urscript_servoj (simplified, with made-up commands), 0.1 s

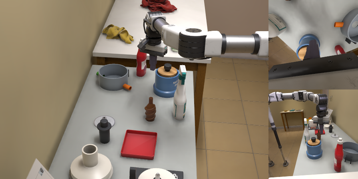R joints -21 91 100 86 88 81 -141, 771 -207 154, -1 0 -100, 97 -23 -1, 0. Torso joints 593. Base. Camera 514 1242 989, 19 -82 -54, -97 -24 1
servoj([-0.3696, 1.5900, 1.7410, 1.5015, 1.5356, 1.4083, -2.4676])
rq_move(255)
set_torso([0.593])
set_base([0.000, 0.000, 0.0000])

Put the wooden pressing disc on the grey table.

servoj([-0.3695, 1.5904, 1.7374, 1.5065, 1.5357, 1.4118, -2.4552])
